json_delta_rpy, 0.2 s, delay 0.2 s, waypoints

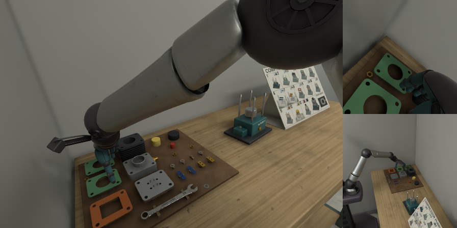R 651 280 69, 0 0 -100, 100 4 0, 96, tips 15 -9 124, 21 103 125, 4 104 125, -12 104 122, -28 102 103. Base. Camera 177 278 417, 82 -41 -40, -48 -87 -9

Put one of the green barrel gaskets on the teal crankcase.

{"arm": {"position": {"x": 5.9, "y": -1.2, "z": -25.3}, "rotation": {"roll": -0.2, "pitch": 0.2, "yaw": -0.1}, "thumb": {"thumb_x": 0.2, "thumb_y": -0.2, "thumb_z": 0.0}, "index": {"index_x": 0.0, "index_y": 0.0, "index_z": 0.3}, "middle": {"middle_x": 0.0, "middle_y": -0.4, "middle_z": -0.2}, "ring": {"ring_x": -0.1, "ring_y": 0.0, "ring_z": 0.0}}, "base": {"forward": -0.3, "left": -0.2, "turn_left": 0.0}}
